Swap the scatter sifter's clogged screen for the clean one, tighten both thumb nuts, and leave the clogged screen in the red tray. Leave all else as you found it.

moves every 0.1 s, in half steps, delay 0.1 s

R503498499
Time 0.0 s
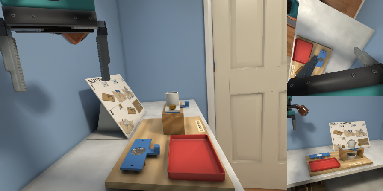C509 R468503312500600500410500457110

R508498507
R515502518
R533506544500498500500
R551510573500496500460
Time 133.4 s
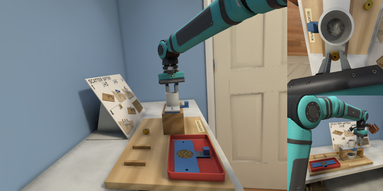C509 R529540433500600500400500504025

R499498497500622500500
R499498497500602500500
R499498497500578500500
R499498497500558500500
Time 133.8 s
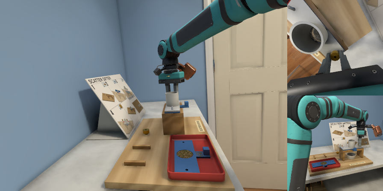C509 R529540433500600500424500565025

R499498497500538500500
R501498498500522500500
hold
hold
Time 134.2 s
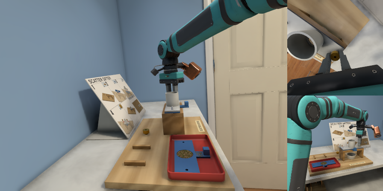C509 R529540433500600500439500580025

hold
R499498497500502500511
hold
hold
hold
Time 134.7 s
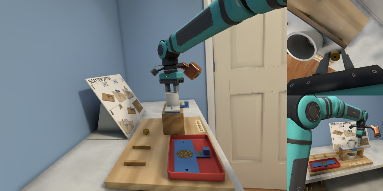C509 R529540433500600500440500580036

R501494498
R501486498
R501474498500498500500
R501460498500492500500
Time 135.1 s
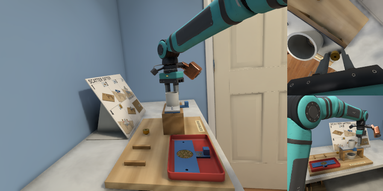C509 R529539433500600500440500580036

R501448498500484500500
R501446498500472500500
R501448498500462500500
R501452498500456500500
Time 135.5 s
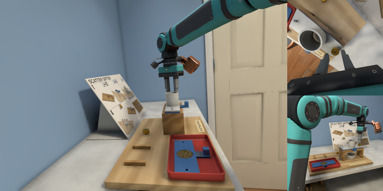C509 R529531433500600500432500574036

R499456497499452502500
R496460495499450502500
R492466491500450500500
R484474484500452500500
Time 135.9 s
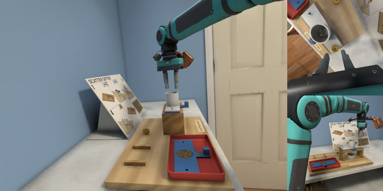C509 R529524432500600499415500552036

R476482477500452500500
R472488472500452500500
R470492472502452501500
R470492472502452501500
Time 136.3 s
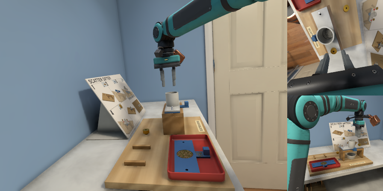C509 R525522429500600500403500526036

R468492471500452500500
R468492471500452500500
R468492471500452500500
R468492471499452502500
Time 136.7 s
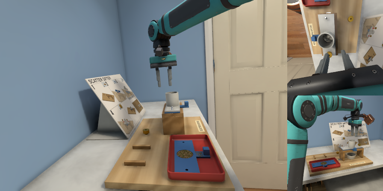C509 R519521424501600500400501498036

R468492471499452502500
R470492472499454502500
R470494472500454500500
R470498472502452501500
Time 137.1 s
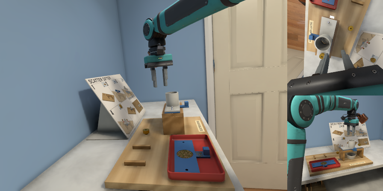C509 R514520420500600500405500470036

R470502472500452500500
R470506472499450502500
R470510472499450502508
R472514472499452502500
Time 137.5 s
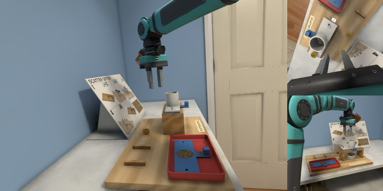C509 R509521415500600500417500444038

R473514471500452500500
R470512472500454500500
R472512472500452500500
R472512472500452500500
